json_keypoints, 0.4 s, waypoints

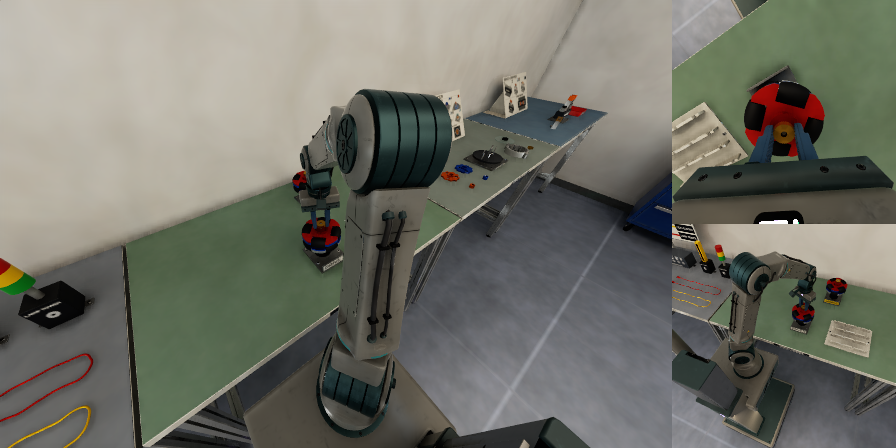R 438 -177 144, 1 0 -100, 41 91 0, 28. Base. Camera -10 101 633, 58 -44 -69, -60 -80 0
{"arm": {"points": [437.1, -176.7, 263.6, 428.0, -199.0, 143.5, 448.0, -154.8, 143.6]}, "base": [0.0, 0.0, 0.000]}

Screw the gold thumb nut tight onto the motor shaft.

{"arm": {"points": [436.7, -177.4, 263.6, 423.8, -188.9, 143.6, 451.2, -166.9, 143.6]}}
